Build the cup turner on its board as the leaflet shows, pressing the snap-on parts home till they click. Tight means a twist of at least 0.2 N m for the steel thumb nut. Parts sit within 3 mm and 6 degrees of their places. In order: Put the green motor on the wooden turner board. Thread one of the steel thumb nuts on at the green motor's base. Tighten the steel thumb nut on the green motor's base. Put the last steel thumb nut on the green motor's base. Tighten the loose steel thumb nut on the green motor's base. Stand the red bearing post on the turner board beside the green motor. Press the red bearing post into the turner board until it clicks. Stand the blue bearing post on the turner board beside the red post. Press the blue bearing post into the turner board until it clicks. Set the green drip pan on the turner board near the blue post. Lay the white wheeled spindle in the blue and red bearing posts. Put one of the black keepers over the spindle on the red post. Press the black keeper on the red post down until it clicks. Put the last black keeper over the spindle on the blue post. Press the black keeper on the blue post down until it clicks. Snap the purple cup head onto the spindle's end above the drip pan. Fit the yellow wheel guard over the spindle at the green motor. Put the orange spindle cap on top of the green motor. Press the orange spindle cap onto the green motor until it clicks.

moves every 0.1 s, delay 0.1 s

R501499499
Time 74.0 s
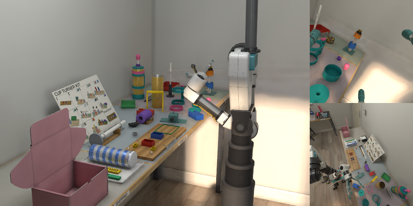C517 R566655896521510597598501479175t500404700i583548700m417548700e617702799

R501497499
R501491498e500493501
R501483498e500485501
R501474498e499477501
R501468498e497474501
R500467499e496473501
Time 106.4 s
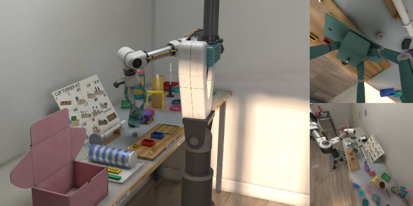C517 R474672780515596525499475597041t500449700i514507699m486506699e552585784

R497516448502461484500e462518496
R498518449502461483500e460521494
R498520450501462481500e456524491
R498523451501462480500e454525488
R498526454501463479500e453526485
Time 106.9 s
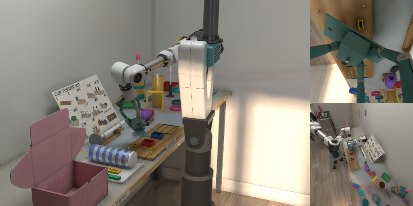C517 R473680760520590538443479580041t500449700i514507699m486506699e535593782

R499529457501465479500e455526483
R499531465500469481500e460522483
R500531473500475484500e463513484
R500528483500483489500e473505489
R500522491500489493500e483504492
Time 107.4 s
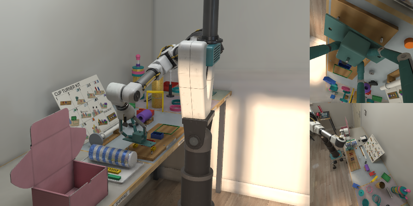C517 R473692747524584549411498546041t500449700i514507699m486506699e517603774

R501513496
R501505498
hold
hold
hold
hold
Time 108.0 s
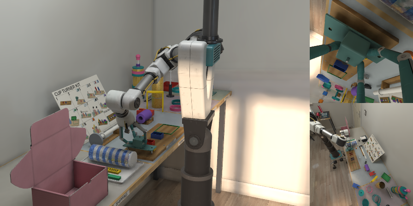C517 R473697745524583551408502540041t500449700i514507699m486506699e512605772

hold
R500498499
R500498500
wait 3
R501500498501500500500
R501502499502500500500
R501503499
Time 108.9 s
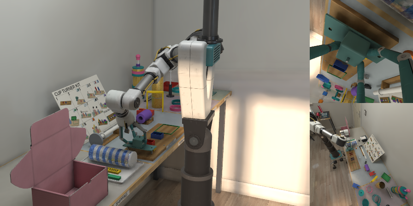C517 R473697746524583551408502540041t500449700i514507699m486506699e512605772

R501502499
R501501498
R501500497
hold
R501499498
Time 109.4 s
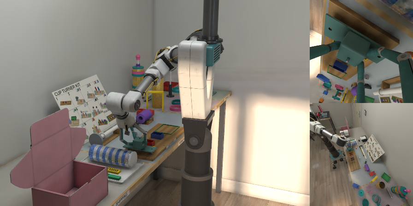C517 R473699746524582552408501540041t500449700i514507699m486506699e512606772

hold
R501499499
R501499499
R501499499
R501499500
R500499500
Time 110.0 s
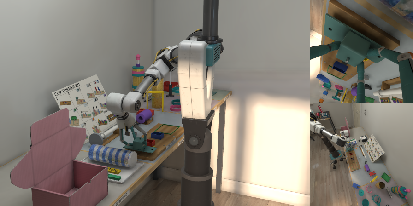C517 R473699746524582552408501540041t500449700i514507699m486506699e512606772

R500500499
R500501498
hold
hold
hold
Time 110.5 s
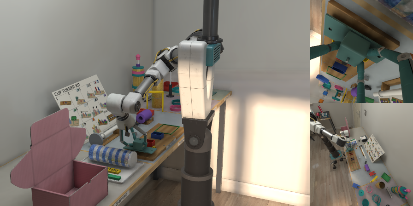C517 R473700746524582552408501540041t500449700i514507699m486506699e512606771

hold
R500500498
R500502498
R500505498
R501508499
R501508499
R501506498
